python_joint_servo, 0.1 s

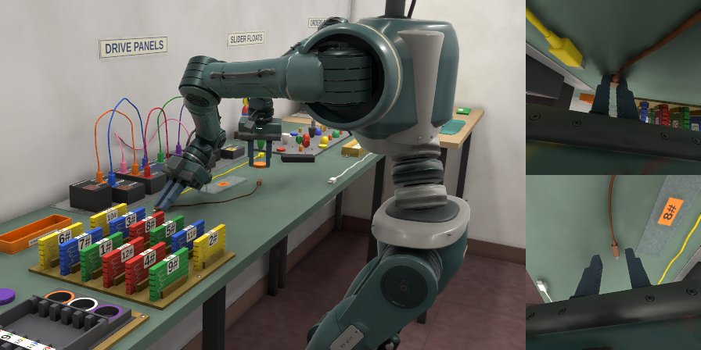R joints 102 42 -122 116 81 -73 -36, 403 -207 872, 6 -17 -98, 94 35 -1, 34. L joints 85 -7 -127 63 75 -93 -33, 514 91 816, 23 67 -70, -95 33 0, 11. Torso joints 391. Base. Camera -257 1203 1282, 40 -87 -28, -90 -43 4
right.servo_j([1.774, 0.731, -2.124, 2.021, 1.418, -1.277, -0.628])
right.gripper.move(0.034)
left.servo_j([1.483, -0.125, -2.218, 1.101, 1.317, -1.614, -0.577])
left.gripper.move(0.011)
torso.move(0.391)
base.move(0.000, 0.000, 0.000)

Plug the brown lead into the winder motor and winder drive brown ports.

right.servo_j([1.774, 0.721, -2.127, 2.021, 1.411, -1.285, -0.615])
left.servo_j([1.484, -0.121, -2.216, 1.107, 1.321, -1.613, -0.578])
left.gripper.move(0.000)
